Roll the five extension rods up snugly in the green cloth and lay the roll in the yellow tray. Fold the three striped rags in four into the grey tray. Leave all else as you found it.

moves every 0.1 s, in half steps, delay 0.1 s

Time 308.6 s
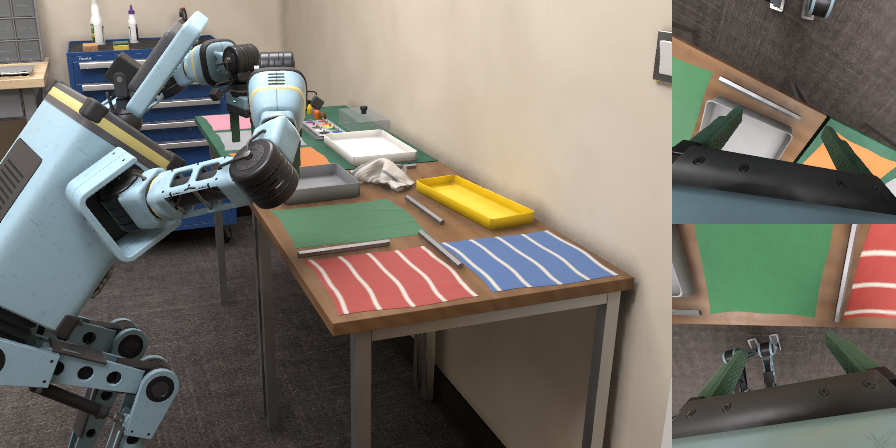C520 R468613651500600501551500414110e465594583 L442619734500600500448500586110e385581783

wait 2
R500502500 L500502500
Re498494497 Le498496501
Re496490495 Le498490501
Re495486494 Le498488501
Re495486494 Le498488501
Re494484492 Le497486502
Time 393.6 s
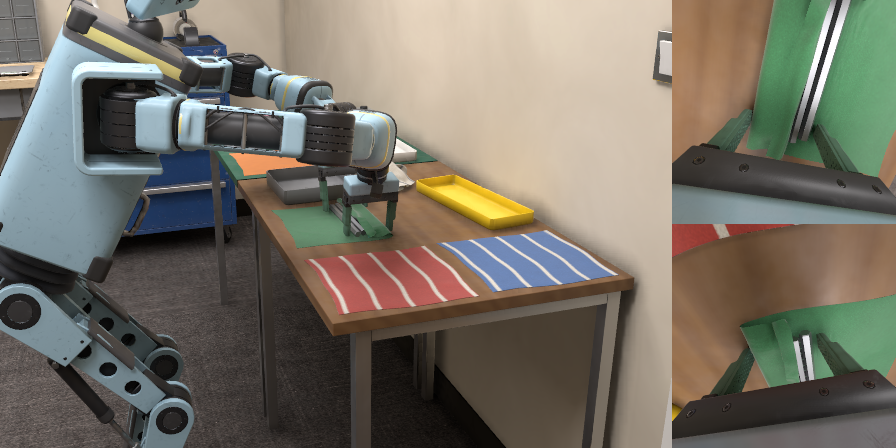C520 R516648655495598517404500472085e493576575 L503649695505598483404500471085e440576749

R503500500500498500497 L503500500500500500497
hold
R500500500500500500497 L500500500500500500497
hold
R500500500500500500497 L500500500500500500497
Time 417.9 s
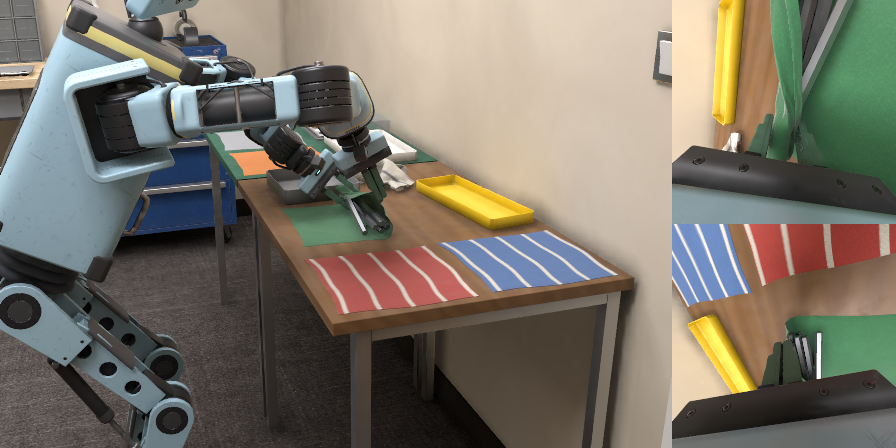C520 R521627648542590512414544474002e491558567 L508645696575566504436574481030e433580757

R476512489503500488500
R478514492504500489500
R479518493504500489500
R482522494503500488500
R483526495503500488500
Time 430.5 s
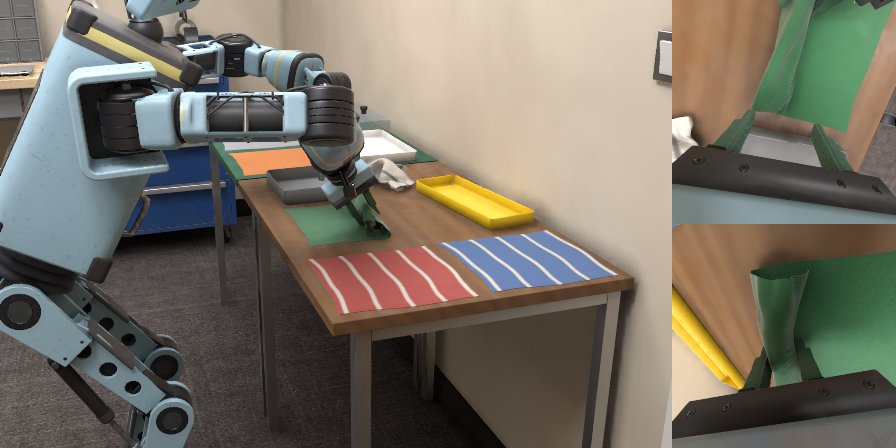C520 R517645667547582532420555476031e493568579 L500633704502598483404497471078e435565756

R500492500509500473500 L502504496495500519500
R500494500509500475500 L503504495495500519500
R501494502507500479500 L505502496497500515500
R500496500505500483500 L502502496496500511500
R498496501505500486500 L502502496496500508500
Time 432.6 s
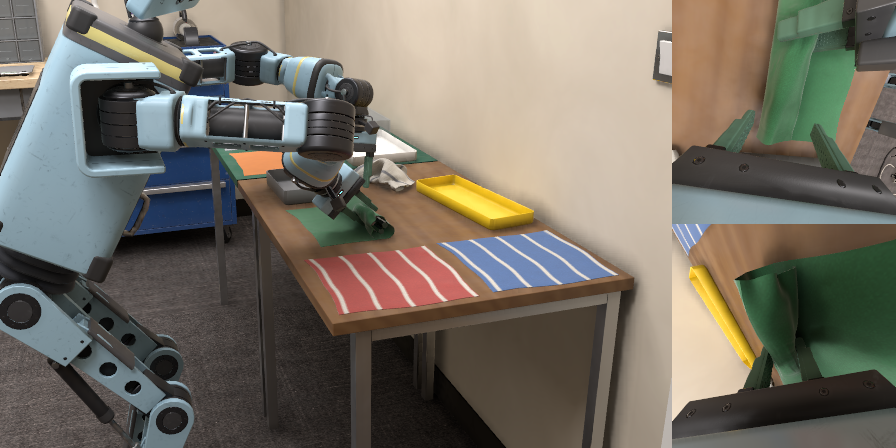C520 R517643667565566537436574481031e493574578 L505636691493598480405488471078e445569742

L506548485502500493500e506514488
L504546492501500494500
L503534498
L500526500
L500512500
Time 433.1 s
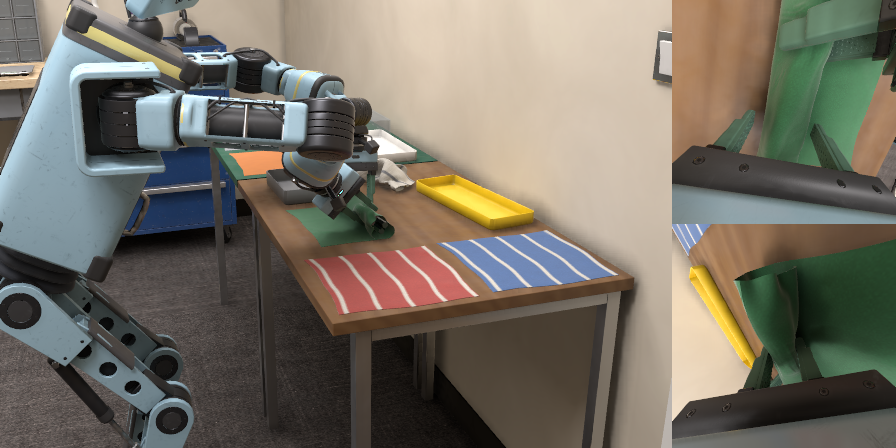C520 R517643667565566537436574481031e493574578 L507647688498598482404493471078e446573740

hold
L500500500
hold
L498500501500500500494
L500500500
L503500500500500500494
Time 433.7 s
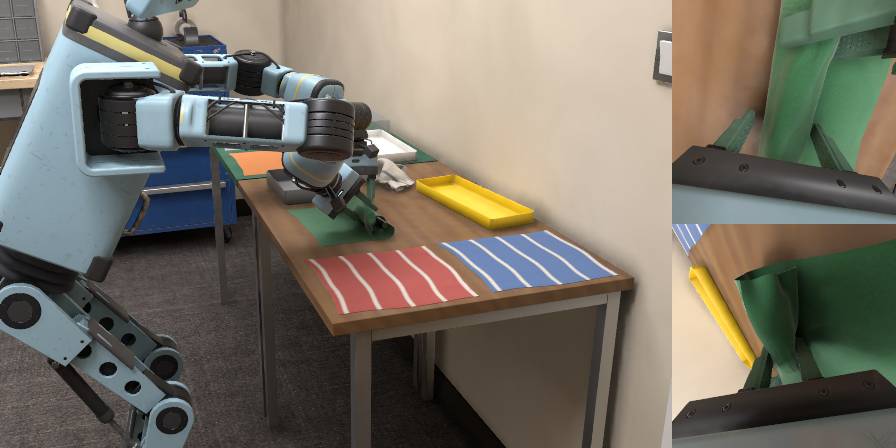C520 R517643667565566537436574481031e493574578 L507648689498598482404493471072e446573740

L503502500
L501502502500500500494
hold
L503500500500500500494
hold
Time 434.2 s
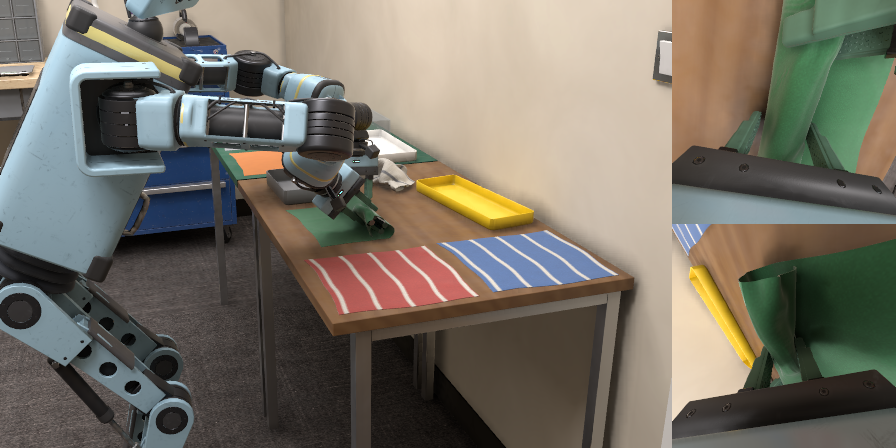C520 R517643667565566537436574481031e493574578 L507648689498598482404493471057e446574740

L502500499500500500494
hold
L500500500500500500494
hold
L500502500500500500494
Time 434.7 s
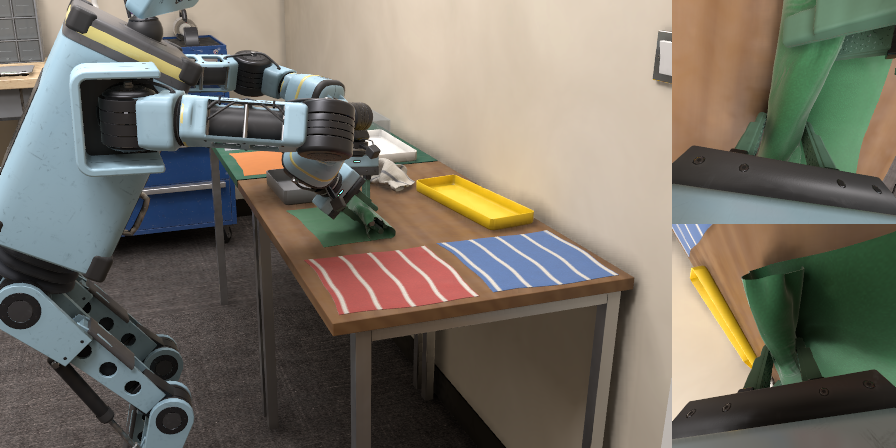C520 R517643667565566538435574481027e493574578 L508648689498598482405493471046e446574740

R502502499499500498494
L500504500500500500494
R500502500498500501494
hold
hold
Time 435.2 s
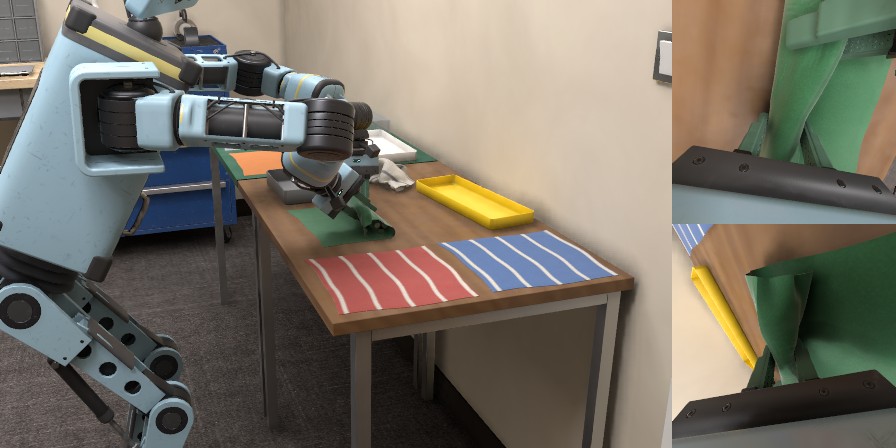C520 R517643667565566537436574481026e493574578 L508648689499598482404493471044e446574740

hold
hold
R502500499500498500511
R504496499500498500521
R503494495
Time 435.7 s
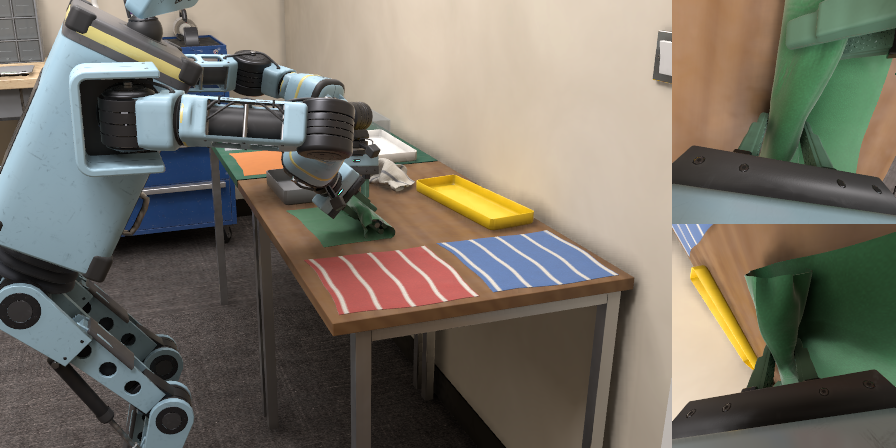C520 R517643667565566538435574481032e493573578 L508648689499598482405493471040e446574740

R501490492499500498518 L500500500500500500494
R493488485
R488492479500500500511e500484484 L500500500500500500494
R489488476500500503500e500482477 L499500498
R485490471497500510508e498484471 L497500500500500500494
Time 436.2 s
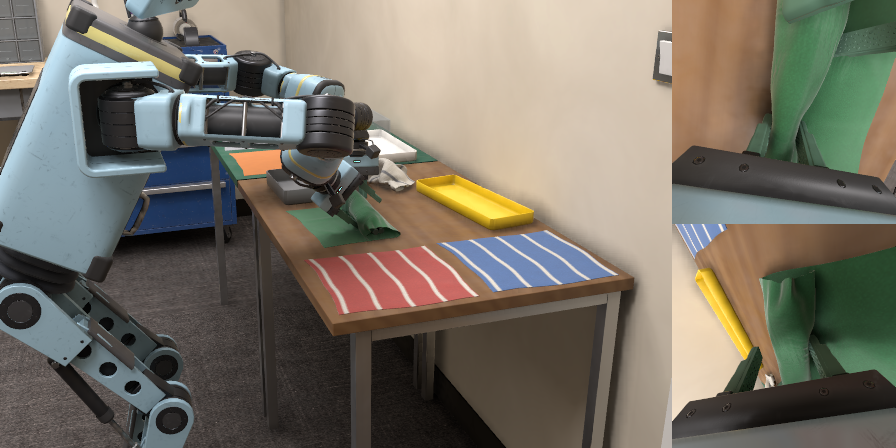C520 R516640664565566538436574480068e493570574 L508648689499598482405493471032e446574740

R488484469495500517500e497470467
R492484463493500523500
R499482457491500530500 L500500500
R507480454489500534500
R513480455488500537500
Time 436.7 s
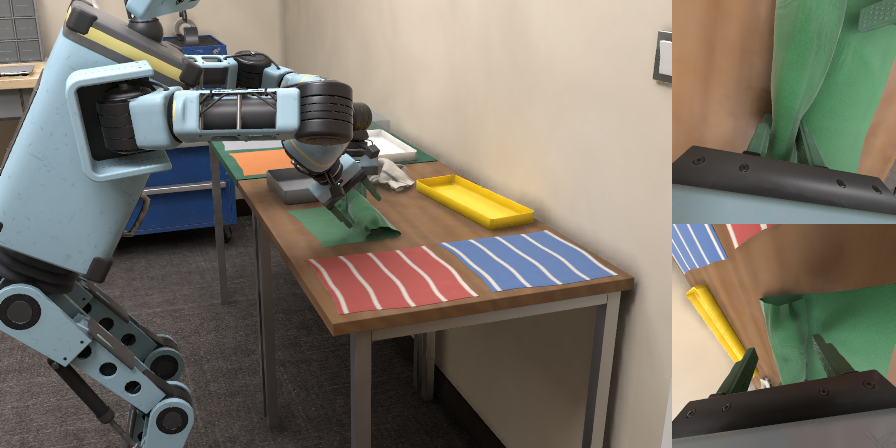C520 R514636654550580533422558476076e491561564 L508648689499598482405493471031e446574740

R512482460490500533500
R507486477494500522500
hold
hold
R500502500
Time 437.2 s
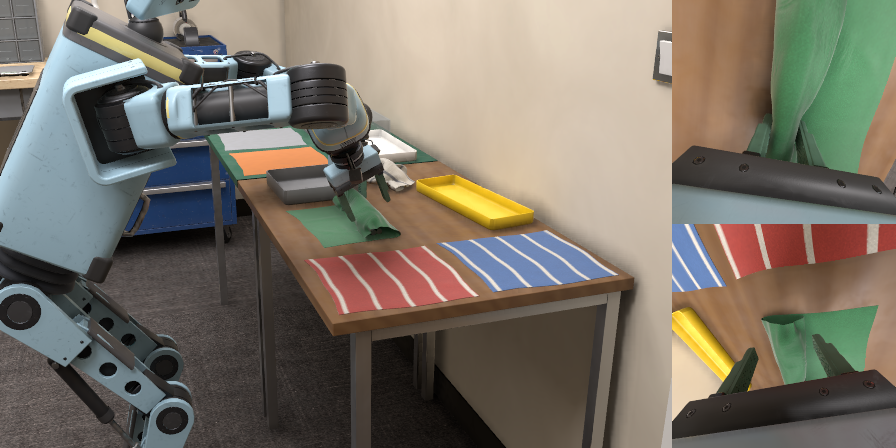C520 R516632647533590529413540473076e490556560 L508648689499598482405493471031e446574740

hold
hold
R503500500500500503503
R505502503501500507506e501494504
R508504504501500512500
R509504505501500514504
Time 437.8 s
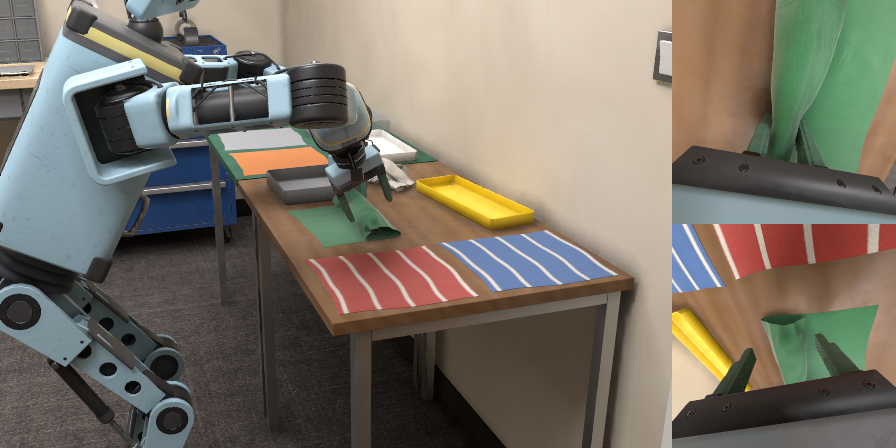C520 R517633647530591529411537473082e490556561 L508648689499598482405493471031e446574740

R509506508502498519500
R510506513502498522504
R510508513502498522500
R509510511500498520500
R507510512500498520500
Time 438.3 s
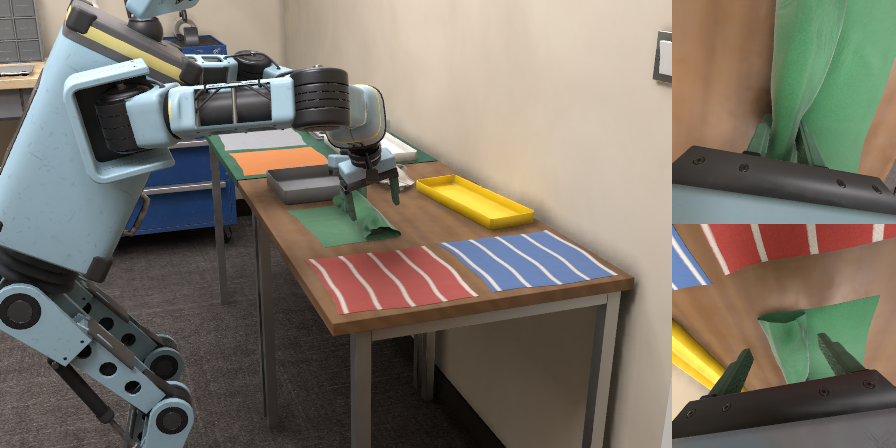C520 R519635650512595530406521472090e491560564 L508648689499598482405493471031e446574740

R505510513503500520500
R505512516503500520500
R505514519503500520500
R502516519503500520500
R500520516502500519500
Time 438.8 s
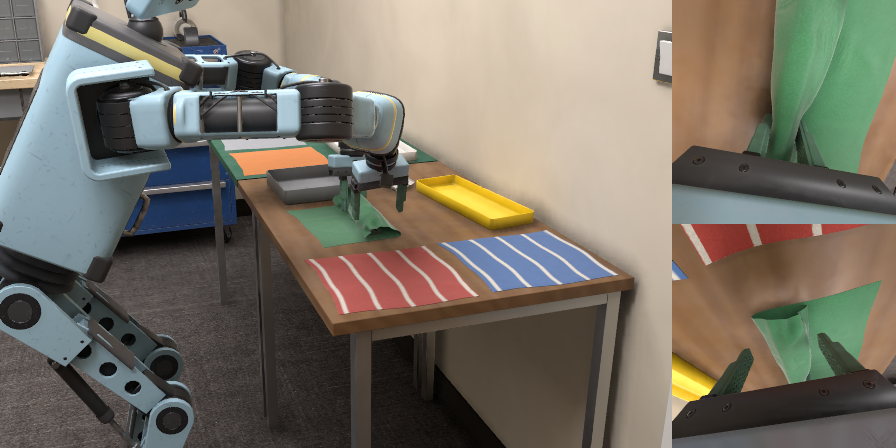C520 R521638654494595532404503472090e493567570 L508648689499598482405493471031e446574740

R497528510503500513500
R499532506
R500532500
R500526500
R500516500
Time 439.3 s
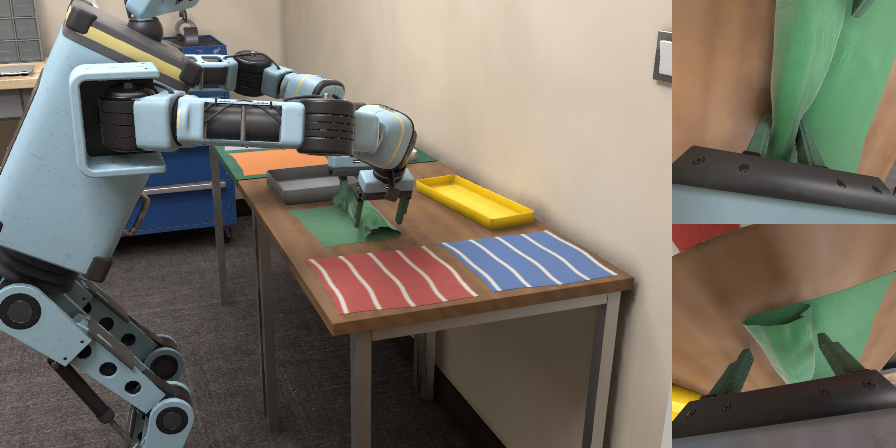C520 R521645656486593533404496472090e493573573 L508648689499598482405493471031e446574740

hold
hold
hold
R499500498502498499494
hold
R496502498500498500494
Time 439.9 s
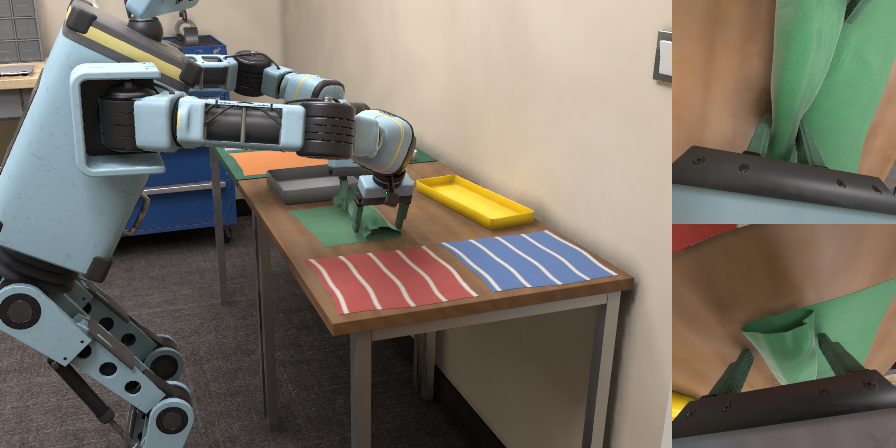C520 R520647656487593534404497471084e493573572 L508648689499598482405493471031e446574740

R494502499
R494502499500500500494
hold
R500500500500500500494
hold
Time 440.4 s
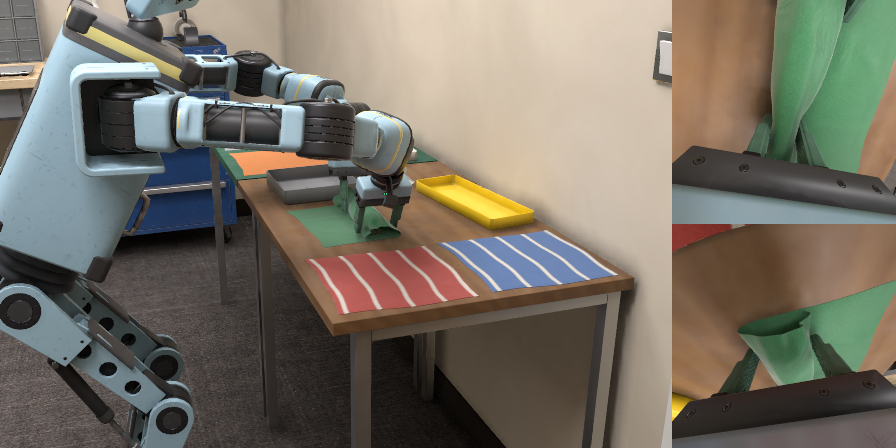C520 R519647656487593534404497471067e493573572 L508648689499598482405493471031e446574740

R500500500500500500494
R499500498
R499500498500500500494
hold
R500500500500500500494
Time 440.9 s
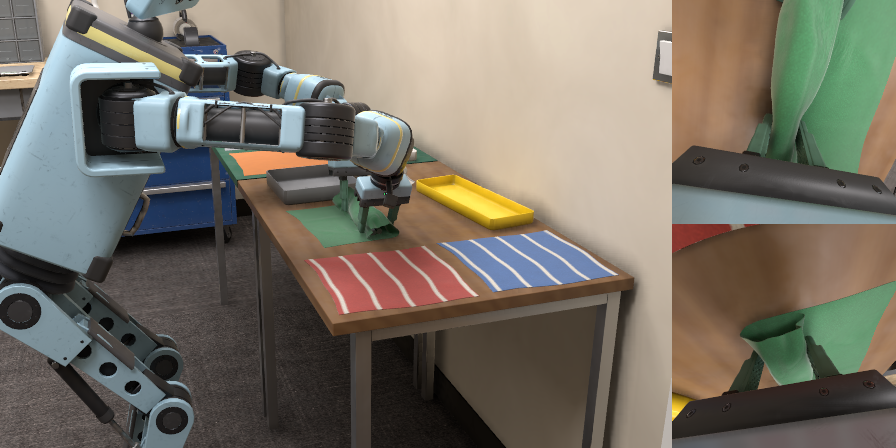C520 R519647656487593534405497471055e493573572 L508648689499598482405493471031e446574740

hold
R500500500500500500494
hold
hold
hold
R500500500500500500494
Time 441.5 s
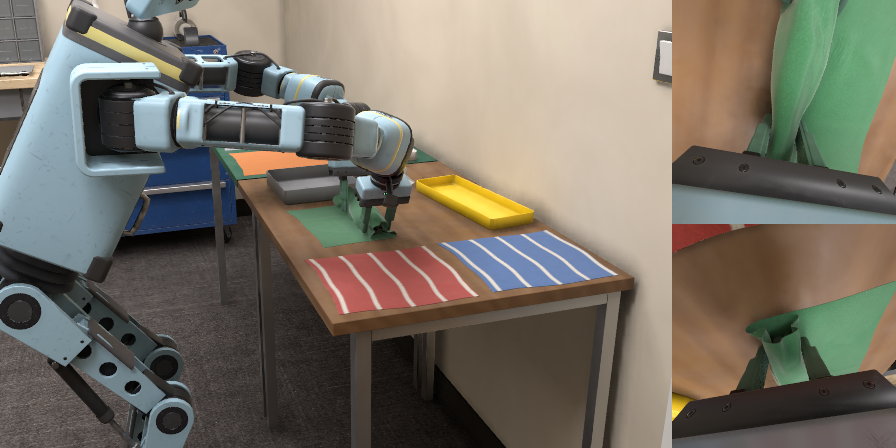C520 R519647656487593533405497471043e493573572 L508648689499598482405493471031e446574740

R497500500
R497500500500500500494
hold
R500500500500500500494
hold
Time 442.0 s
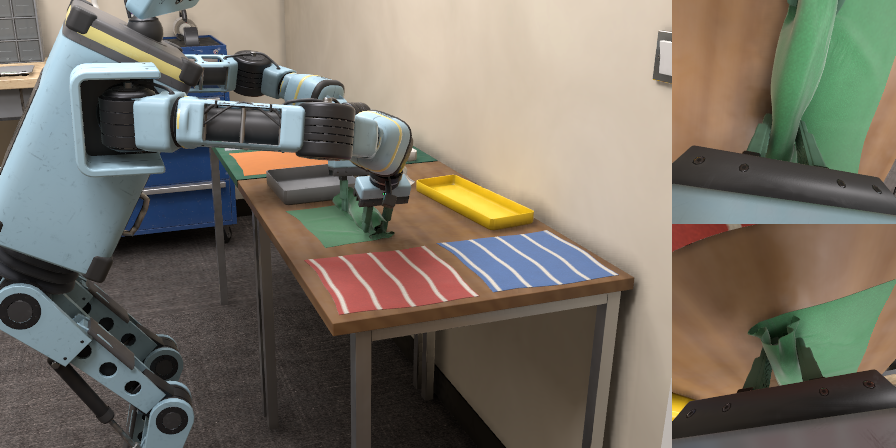C520 R519647656486593533405497471031e493573572 L508648689499598482405493471031e446574740

R501500502500500500494
hold
hold
hold
hold
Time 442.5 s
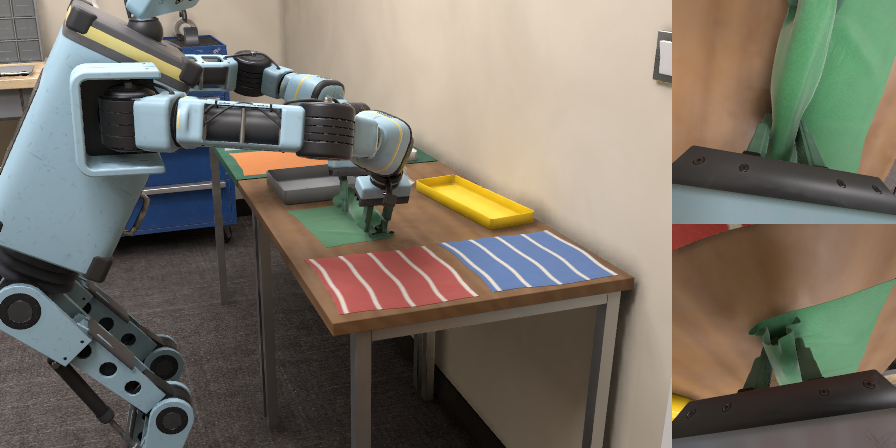C520 R519647656486593533405496470031e493573572 L508648689499598482405493471031e446574740

hold
hold
hold
hold
hold
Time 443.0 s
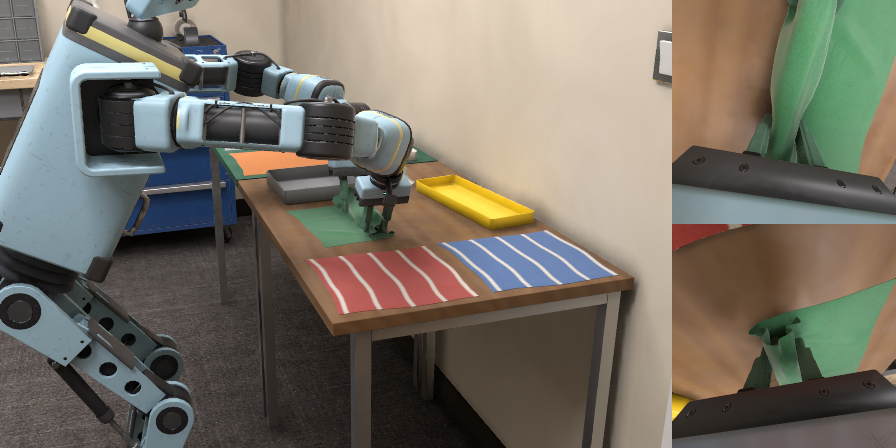C520 R519647656486593533405496470031e493573572 L508648689499598482405493471031e446574740

R503502500501502494500 L500502497500502497500
R503502500503502490500 L500502497502504493500
R503500500505502483500e500484487 L502502499505504486500
R504498502507502479500 L502500499505502481500
R506496501507500477500 L503498500507500477500
